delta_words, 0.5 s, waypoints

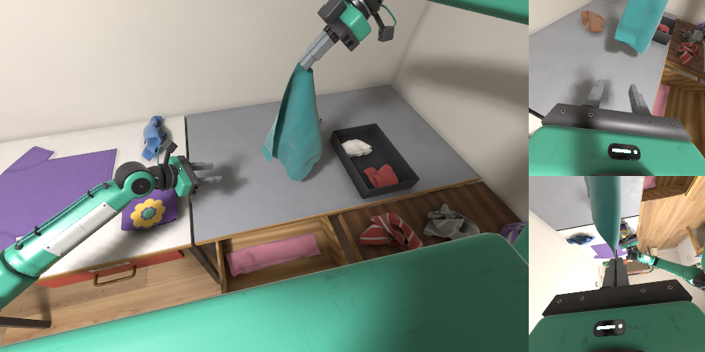R 91 254 491, -66 74 -15, 24 1 -97, 2. L -153 543 404, 71 51 48, 55 2 -84, 47. Base. Head -12 54. Camera 1506, 0 81 59, 100 0 0

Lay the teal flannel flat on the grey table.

R right 0 tipaway 0 open 1 L right 92 up 5 away 11 tipaway 5 ccw 31 tipright 5 close 3
